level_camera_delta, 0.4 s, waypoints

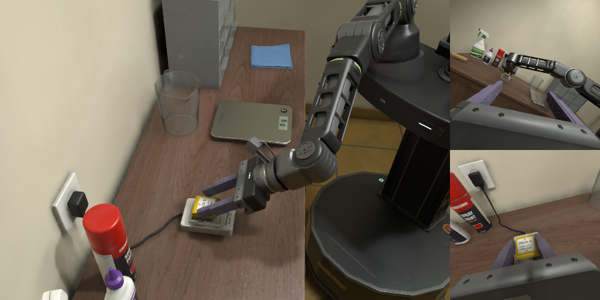R -39 706 590, -80 59 11, 14 0 99, 49. L 482 561 599, -98 7 20, 17 -30 94, 110. Camera 770, 0 68 73, 100 0 0

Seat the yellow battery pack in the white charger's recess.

R500509501500499501492 L500500500500500500500
